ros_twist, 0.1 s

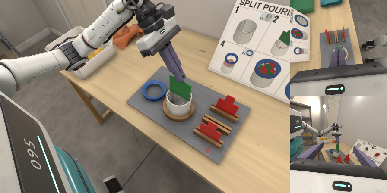R 374 -272 1163, 31 95 -7, 95 -31 1, 128. L 512 109 1002, 13 -52 -85, -97 -24 0, 2. Base. Camera 243 -159 1424, 27 53 -80, 80 -59 -12

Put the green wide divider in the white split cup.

right_twist: {linear: {x: 0.000, y: 0.000, z: 0.000}, angular: {x: 0.00, y: 0.00, z: 0.00}}
right_gripper: {position: 0.128}
left_twist: {linear: {x: 0.001, y: 0.000, z: -0.022}, angular: {x: 0.00, y: 0.00, z: 0.00}}
left_gripper: {position: 0.000}
cmd_vel: {linear: {x: 0.000, y: 0.000}, angular: {z: 0.00}}
